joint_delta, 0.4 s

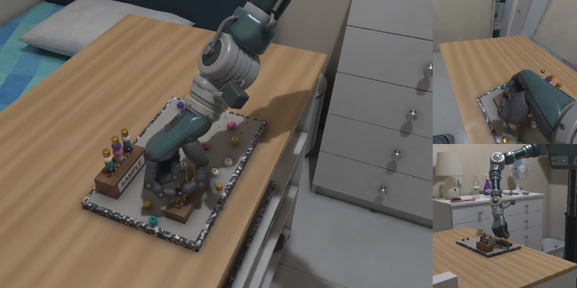R joints 75 19 -132 71 9 6 109, 528 40 58, -25 30 -92, 77 64 0, 3, tips 18 32 107, 19 57 109, 6 44 69, -10 41 62, -21 40 56. Torso joints 870. Base. Camera 276 401 571, 33 -66 -68, -90 -45 -1

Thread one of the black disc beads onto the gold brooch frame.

R473494512469496509488498t500502498i501497498m500500501r500500500l500500500 B500500500
